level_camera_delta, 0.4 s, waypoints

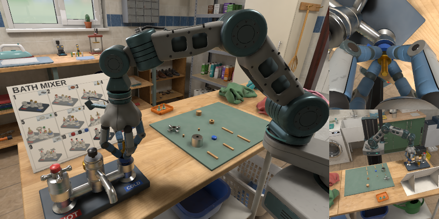R -112 353 485, 0 100 0, 87 0 49, 18, tips 0 -18 156, 19 0 157, 0 19 157, -18 0 157. Base. Camera 478, 1 41 91, 100 -2 0

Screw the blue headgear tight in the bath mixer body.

R500499500500478500509t500496500i505500500m500505500r495500500 B500500500
